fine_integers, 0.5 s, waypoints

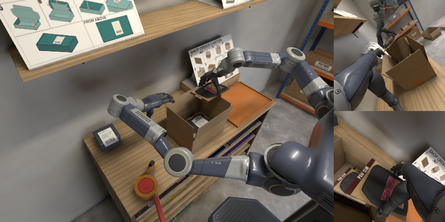R 567 -40 285, -11 3 -99, 99 0 -11, 96, tips 16 -20 119, 21 111 121, 4 111 124, -12 110 121, -27 101 104. L 587 271 283, 0 -37 -93, 0 93 -37, 96, tips 15 36 106, 21 -129 107, 4 -130 108, -12 -131 104, -31 -125 83. Base. Camera 74 648 932, 55 -45 -70, -63 -78 0
56735,-4038,28460,-21535,-21452,929,9600,1556,-2041,11877,2119,11139,12136,391,11055,12361,-1208,11002,12055,-2724,10064,10424,58722,27054,28293,3,-30832,5959,9600,1528,3607,10626,2131,-12932,10668,436,-13046,10791,-1208,-13073,10426,-3064,-12484,8337,0,0,0

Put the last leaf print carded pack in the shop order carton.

56107,4003,20525,-21535,-21497,969,9600,1356,-1435,12078,2024,10133,12451,413,10491,12524,-1125,10433,12232,-2784,10283,10254,58721,27125,28270,-1,-30849,5939,9600,1523,3600,10629,2126,-12934,10663,427,-13090,10787,-1277,-13161,10453,-3088,-12486,8340,-39,-43,-4
